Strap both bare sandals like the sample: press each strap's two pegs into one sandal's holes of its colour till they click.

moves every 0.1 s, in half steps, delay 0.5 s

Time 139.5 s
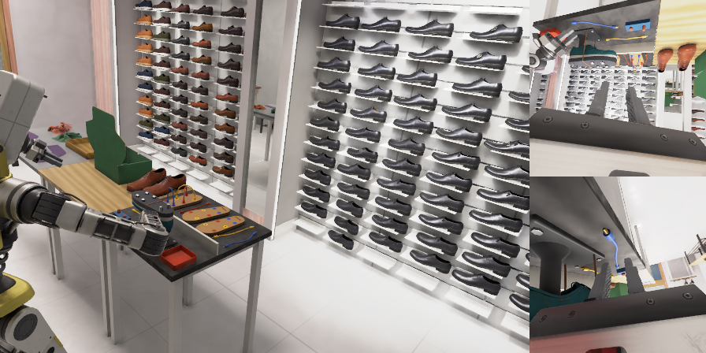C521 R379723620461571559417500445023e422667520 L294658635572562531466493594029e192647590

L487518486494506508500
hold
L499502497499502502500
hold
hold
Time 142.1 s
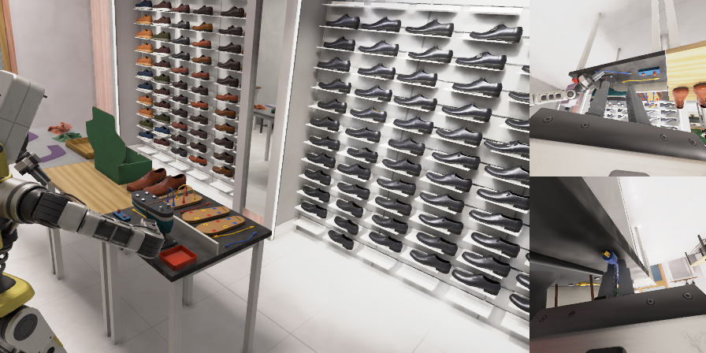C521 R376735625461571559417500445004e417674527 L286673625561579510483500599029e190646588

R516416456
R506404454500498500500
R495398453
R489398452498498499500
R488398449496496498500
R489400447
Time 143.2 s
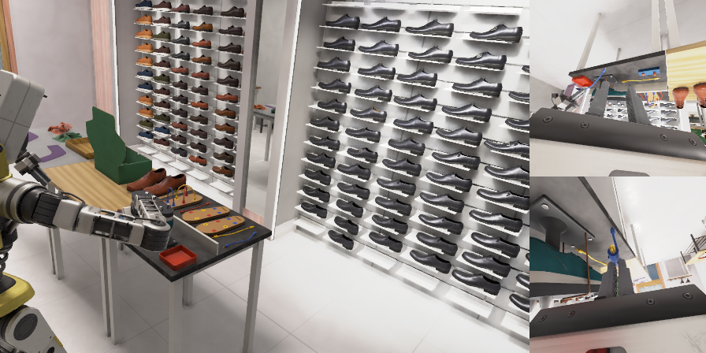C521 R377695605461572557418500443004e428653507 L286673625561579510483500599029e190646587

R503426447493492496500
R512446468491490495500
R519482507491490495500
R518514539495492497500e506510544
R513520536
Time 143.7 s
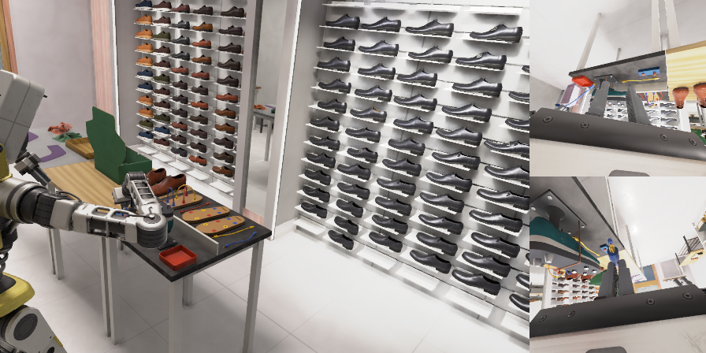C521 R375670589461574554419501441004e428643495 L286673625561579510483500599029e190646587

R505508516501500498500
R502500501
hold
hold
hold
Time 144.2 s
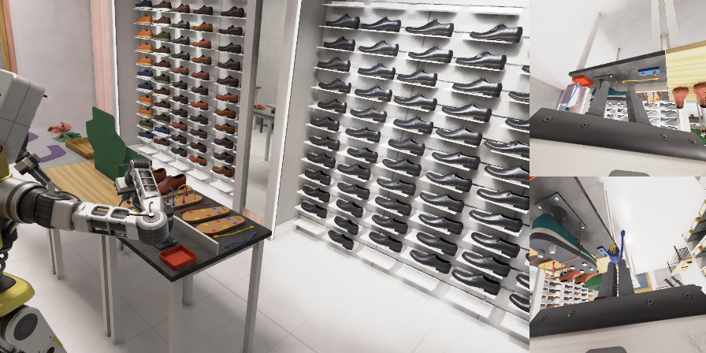C521 R379666590459578547424499435004e429643500 L286673625561579510483500599029e189646587

hold
hold
hold
hold
hold
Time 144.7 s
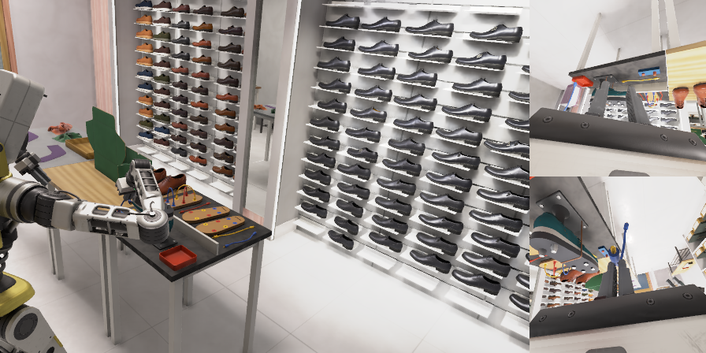C521 R379666590460579548423500436004e429643501 L286673625561579510483500599029e189646587

hold
hold
hold
hold
hold
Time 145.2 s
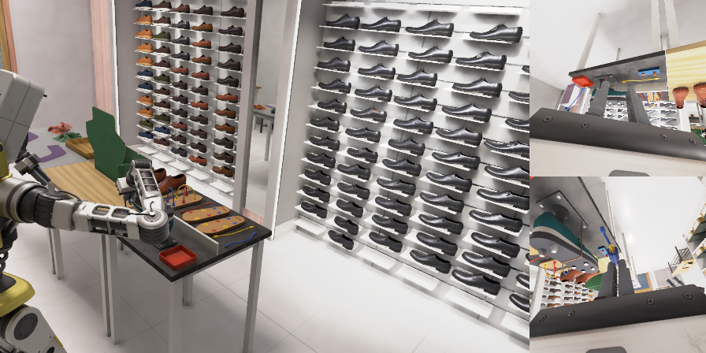C521 R379666590460578548423500436004e429643501 L286673625561579510483500599029e189646587

hold
hold
hold
hold
hold
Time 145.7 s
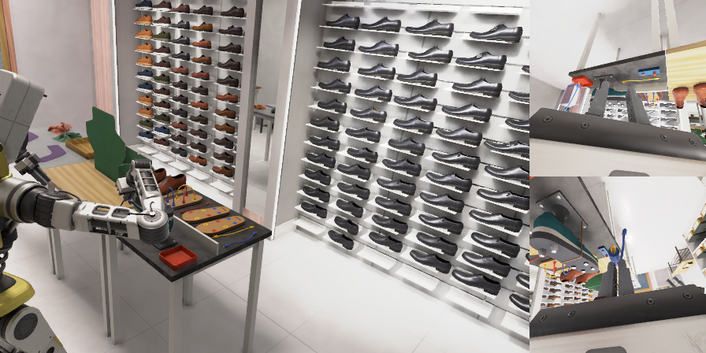C521 R379666590460578548423500436004e429643501 L286673625561579510483500599029e189646587

hold
hold
hold
hold
hold
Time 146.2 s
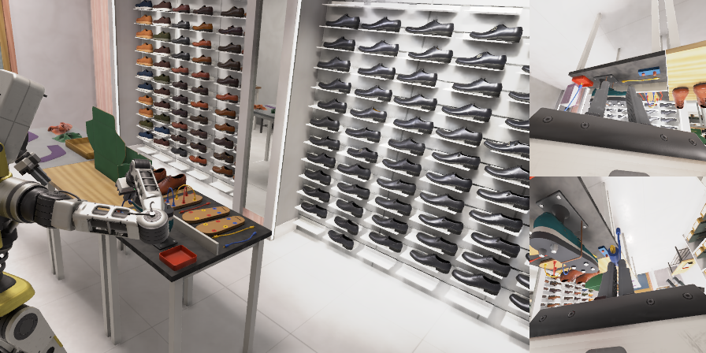C521 R379666590460578548423500436004e429643501 L286673625561579510483500599029e189646587

hold
hold
hold
hold
hold
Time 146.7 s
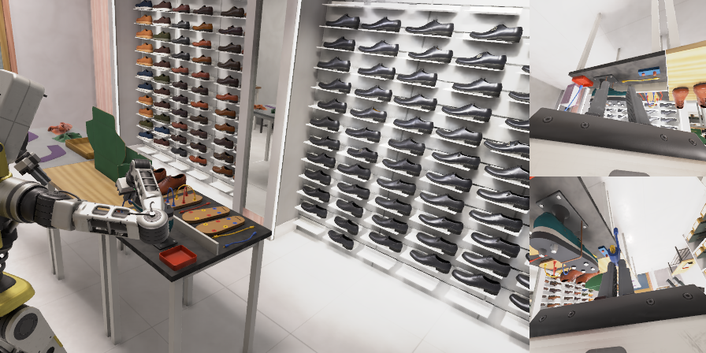C521 R379666590460578548423500436004e429643501 L286673625561579510483500599029e189646587

hold
hold
B500500499
B500500497
B500500496
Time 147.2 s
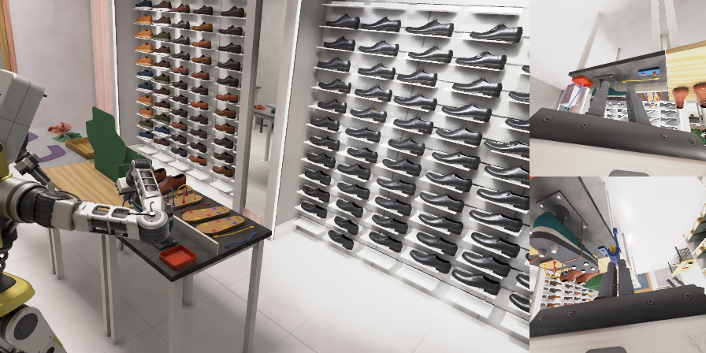C521 R379666590460578548423500436004e429643501 L286673625561579510483500599029e189646587

B501500496
B501500496
B500500496
B500500495
B501500494
B501500493
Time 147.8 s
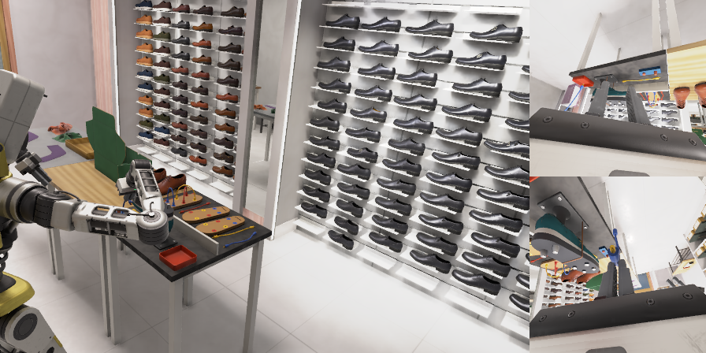C521 R380666590461578548423500436004e429643499 L287673625561579510484500599029e190646589

B501500493
B500500493
B500500492
B501500492
B501500491
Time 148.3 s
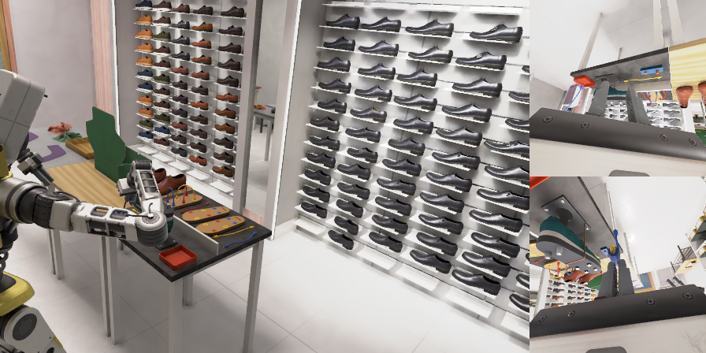C521 R382666588462578549422500438004e428643497 L289673625561579509486500599029e192646591

B501500491
B501500491
B501500491
B501500491
B501500491
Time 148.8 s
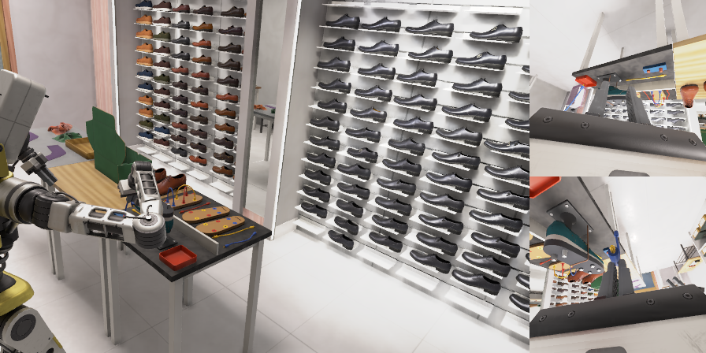C521 R384666586463578550420500440004e428643494 L292673626561579507489500599029e194646594

B500500491
B500500491
B501500491
B501500492
B501500492
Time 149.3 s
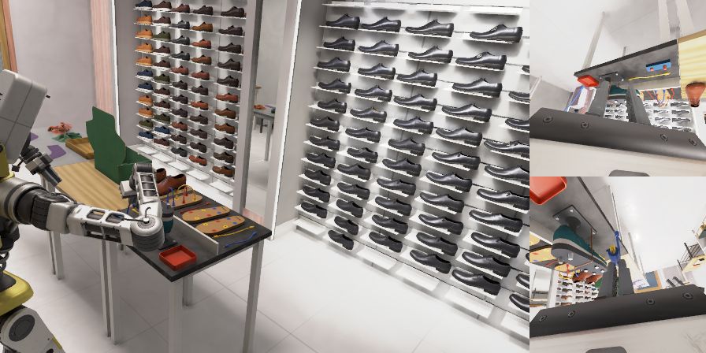C521 R386666584465578551418500443004e427643490 L296673627561579505492500600029e197646598

B501500492
B501500492
B500500493
B500500494
B501500494
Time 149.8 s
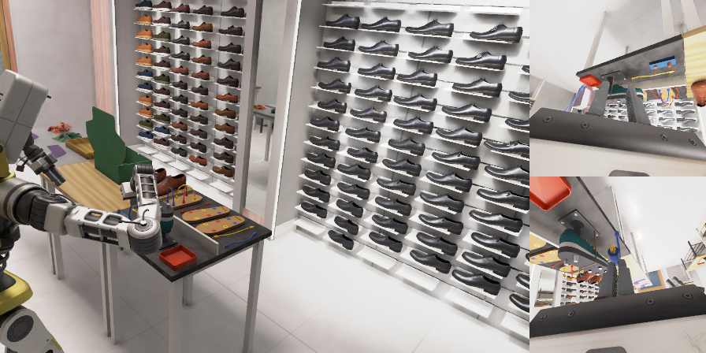C521 R389666581467578552416500446004e427643486 L300673627561579503495500600029e200646602

B501500494
B500500495
B500500496
B500500496
B501500497
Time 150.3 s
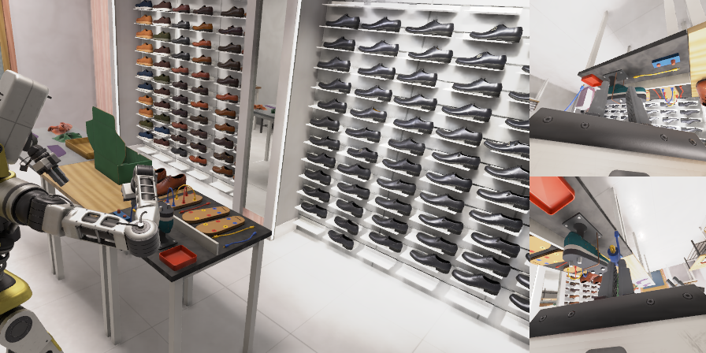C521 R390666579468578553415500448004e426643483 L303673627562579501498500600029e203646605

B501500498
B500500498
hold
hold
hold
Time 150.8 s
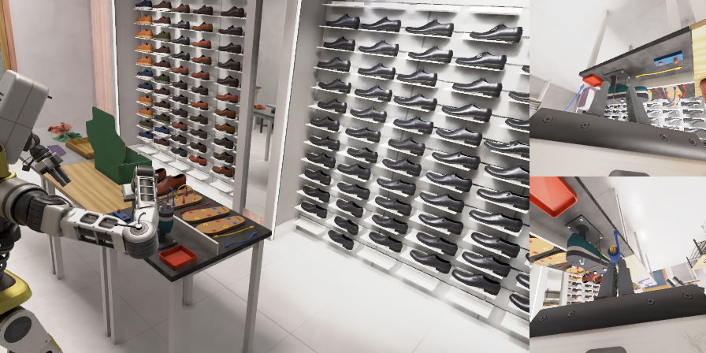C521 R392666578469578554414500449004e426643481 L305673627562579500500500600029e204646606

B500500499
B501500498
B501500497
B500500497
B500500496
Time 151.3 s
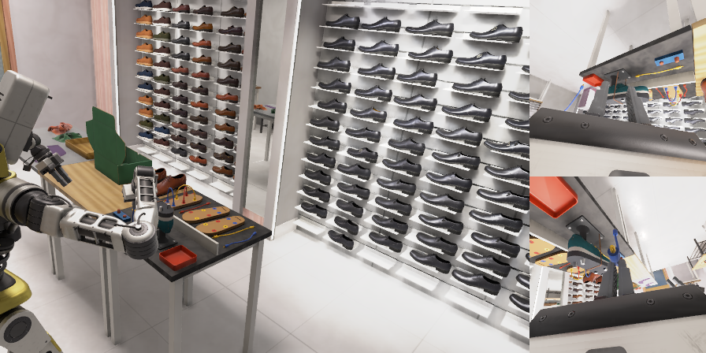C521 R392666577469578554414500450004e425643481 L305673627562579500500500600029e204646607

B500500495
B501500494
B501500494
B501500494
B500500494
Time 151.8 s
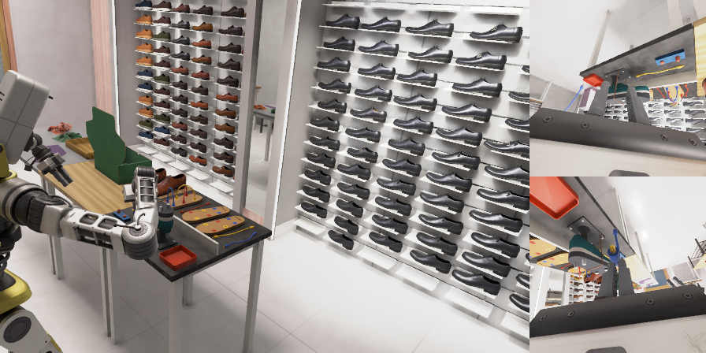C521 R392666577470578554413500450004e425643479 L307673627562579499501500600029e205646608

B500500493
B501500492
B501500492
B501500492
B501500491
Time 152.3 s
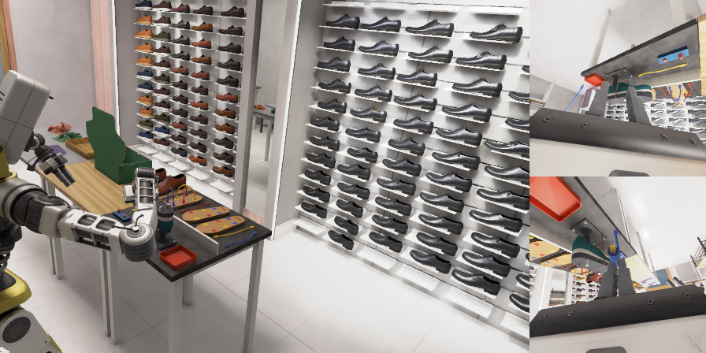C521 R394666575471578555412500452004e425643477 L309673627562579498503500600029e208646610

B501500491
B500500491
B500500491
B501500491
B501500491
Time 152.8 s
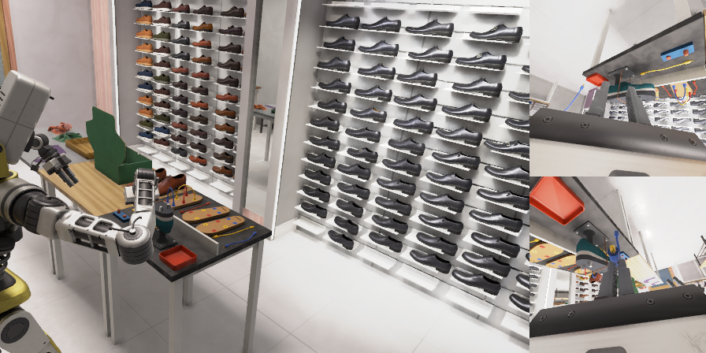C521 R396666572472578555411500455004e423643473 L313673627561579496506500600029e211646613

B501500491
B501500491
B501500491
B501500492
B501500492
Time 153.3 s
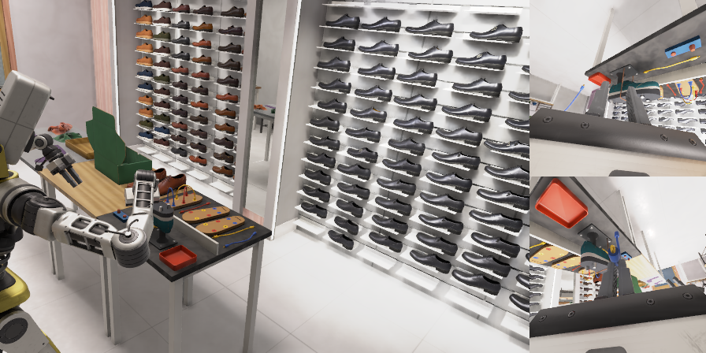C521 R398666569474578556409500458004e422643470 L317673627561579494509500600029e214646616

B500500492
B500500492
B501500493
B501500494
B501500495
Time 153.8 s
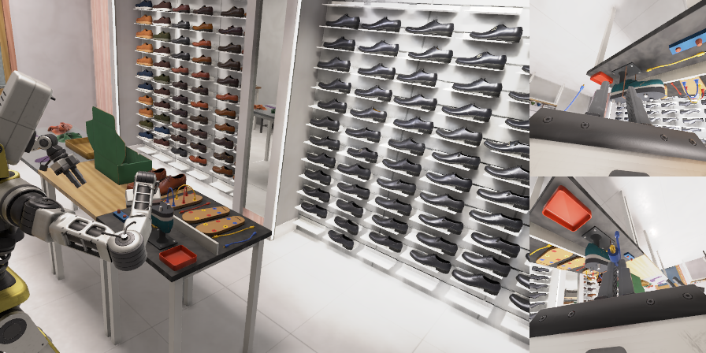C521 R400666567476578557408500461004e421643466 L321673627561579492513500599029e218646619

B500500495
B500500495
B500500496
B501500497
B500500498
